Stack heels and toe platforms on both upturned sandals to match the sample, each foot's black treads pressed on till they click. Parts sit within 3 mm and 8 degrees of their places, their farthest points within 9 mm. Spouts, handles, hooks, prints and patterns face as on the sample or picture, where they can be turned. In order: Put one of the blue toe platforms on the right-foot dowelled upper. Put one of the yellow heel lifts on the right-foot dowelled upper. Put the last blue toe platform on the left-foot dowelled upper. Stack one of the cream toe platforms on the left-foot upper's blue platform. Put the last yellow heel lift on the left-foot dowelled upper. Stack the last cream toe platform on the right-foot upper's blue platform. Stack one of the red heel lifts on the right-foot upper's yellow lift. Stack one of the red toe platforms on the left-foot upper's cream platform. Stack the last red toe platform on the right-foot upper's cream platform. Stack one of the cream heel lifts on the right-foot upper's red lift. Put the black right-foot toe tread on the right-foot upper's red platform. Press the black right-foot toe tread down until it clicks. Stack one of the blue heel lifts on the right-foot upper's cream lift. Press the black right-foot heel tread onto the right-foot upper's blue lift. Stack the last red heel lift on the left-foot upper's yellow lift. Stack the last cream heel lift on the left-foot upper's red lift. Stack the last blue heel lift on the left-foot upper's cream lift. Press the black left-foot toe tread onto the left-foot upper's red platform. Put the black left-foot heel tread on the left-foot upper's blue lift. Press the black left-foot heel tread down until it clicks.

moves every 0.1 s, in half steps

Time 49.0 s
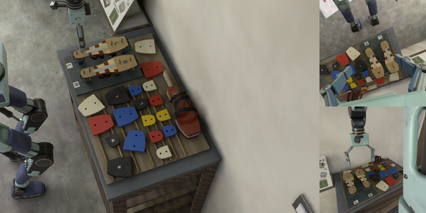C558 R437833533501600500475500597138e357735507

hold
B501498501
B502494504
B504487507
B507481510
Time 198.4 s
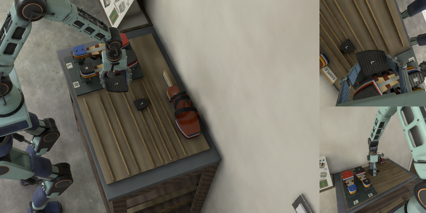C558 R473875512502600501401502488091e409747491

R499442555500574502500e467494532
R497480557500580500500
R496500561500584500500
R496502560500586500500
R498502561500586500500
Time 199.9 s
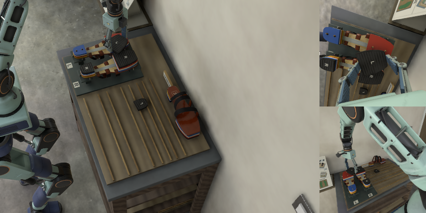C558 R470868561501600500564499577091e397762527

R497510555500578500500e491536540
R499512541502560500500
R498512525502536500500
R500506512502518498500
R499502504500506500504
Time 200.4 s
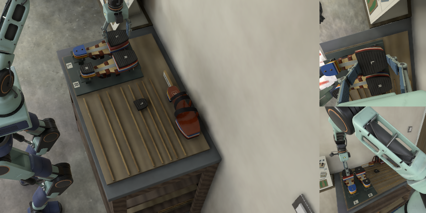C558 R470871571501600500592499539093e396769534

hold
R502500500500500500504
hold
hold
hold
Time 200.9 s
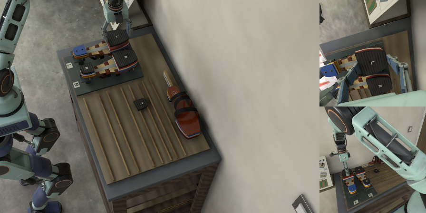C558 R470871571501600500592499539095e396769535

R498504498500500502490
R496510499
R498512498
R500510500
R500510500
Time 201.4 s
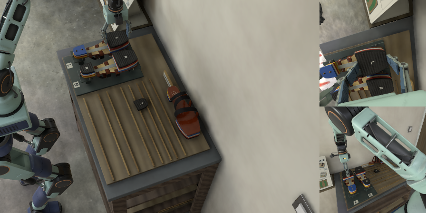C558 R469873571500600501592500539095e396769535

R500510500
hold
hold
R500506500
R500512500
R500518500
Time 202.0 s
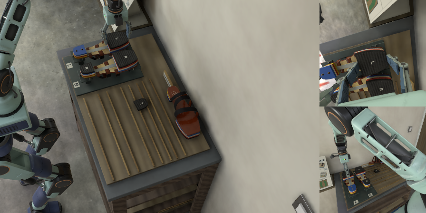C558 R469874571500600501592499539096e396770535

R500524500
R500528500
R500530498
R500528498
hold
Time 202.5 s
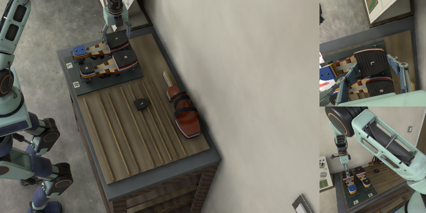C558 R469875571500600501592500539096e397771535

hold
R500516498
R500510498
R500502498
R500496498
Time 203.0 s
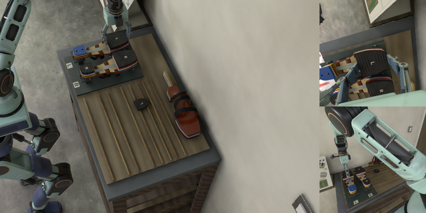C558 R469875571500600501592500539095e397770535

R500492498
R500490500
hold
hold
hold
R500502500
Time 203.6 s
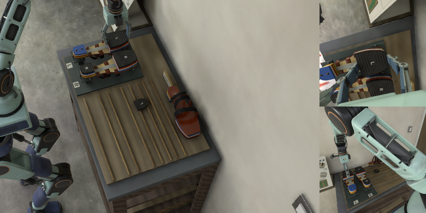C558 R469874571500600501592500539095e396770535

R500506500498500500510
R500506500
hold
hold
hold
hold
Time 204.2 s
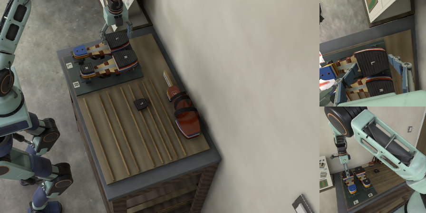C558 R469875571500600500592500539105e397771536

R500480498
R503462491500498500460
R516454461
R532460426500498500500
R544476397
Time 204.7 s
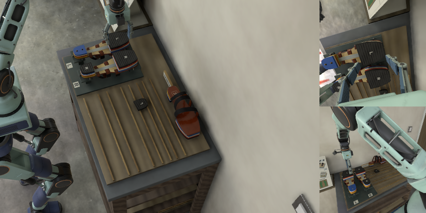C558 R473866563501600500592500540086e397765530

R550492386500496502500e530480462
R551500384500496500500e534486464
R551504384500496500500e536488463
R549516384500496500500e543498466
R548536390500496500500
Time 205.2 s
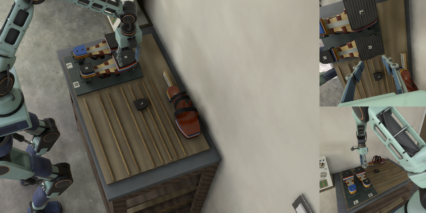C558 R487867531500600501590499543065e407761520

R544558397
R541568406500498498500
R541574406500496498500
R538568412
R527552433
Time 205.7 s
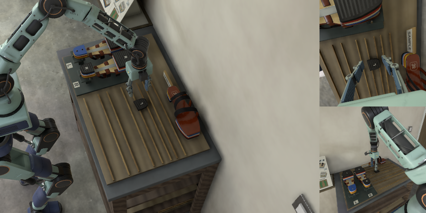C558 R499885504500600501589500546066e424769512

R518532461500498498500
R509514482
hold
hold
hold
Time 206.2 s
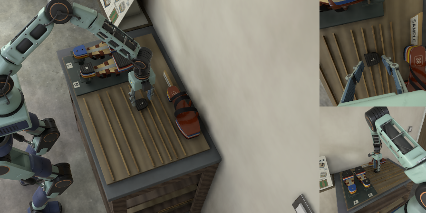C558 R501889499501600501588499547066e428771510

hold
R500512500
R500524500500502500500
R500526500
R500518500
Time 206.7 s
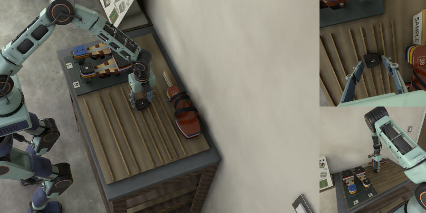C558 R501893498501600501589499546066e429773510

R500514500
R500510500
hold
R500500500
R500500500500500500482
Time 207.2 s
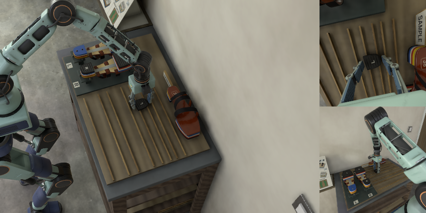C558 R501895499501600501589499546066e430774510

hold
hold
hold
hold
hold
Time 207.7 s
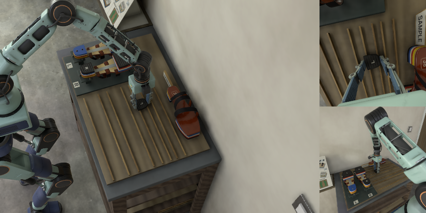C558 R501895499501600501589499546052e430774510

hold
R500500500500500500494
hold
hold
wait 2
R498482502500496500500
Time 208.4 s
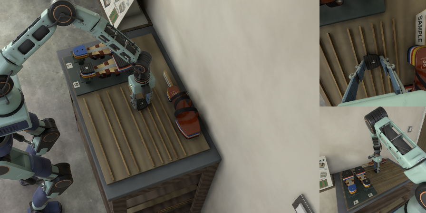C558 R501895499501600501589499546051e430774510

R491460508498488500500
R469440523498464500500
R448430539500438500500e439436498
R433426550500422500500
R428432553498416502500
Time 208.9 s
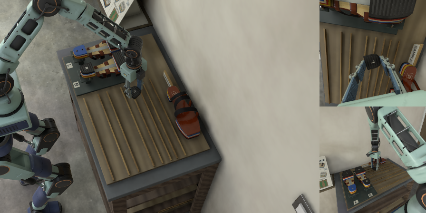C558 R491879506502600500562498578051e417760509

R428436555498414502500
R430442552498414502500
R430460552498414502500
R428480555500412502500
R428494555500414502500
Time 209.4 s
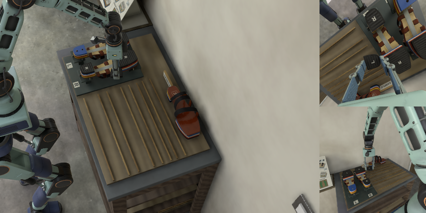C558 R471867521502600500484500599051e400746502

R430498554500414502500
R430500554500416502500
R430502554500414502500
R428500555500414500500
R430500552500416500500
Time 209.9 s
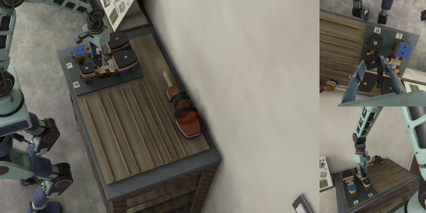C558 R451866536501600500417501555051e392742498

R428500553500414500500
R428502553500414502500e478496504
R432508552500416502500
R433512550500420502500
R451510537500442500500
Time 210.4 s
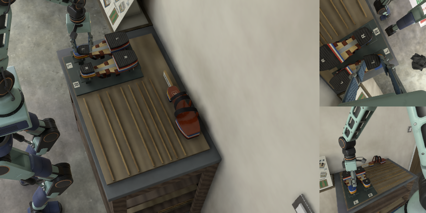C558 R432868551501600501403501478051e388741499

R469508523500464500500
R486504511500484502500
hold
hold
R500500500500500500500
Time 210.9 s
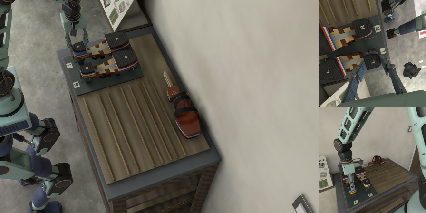C558 R428869554501600501408501461053e387741500

R500502500
R502506500502500500500
R504510499504500499500
R502512500
R500510500
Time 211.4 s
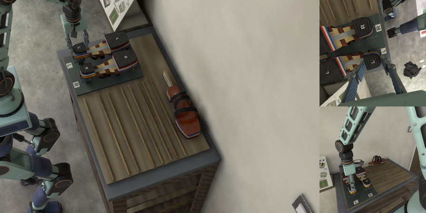C558 R428871554501600502408502461054e388742500

R500510498
R500508498
R500506500
hold
hold
R500508500
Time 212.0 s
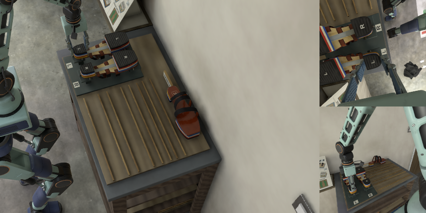C558 R428872553501600502408502461054e389742501

R500514500
R500520500
R500524500
R498528500
R498524500
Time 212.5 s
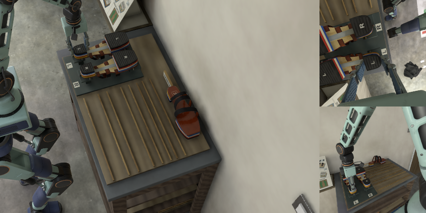C558 R428874554501600503408502461054e389743502

hold
hold
hold
hold
R498514500
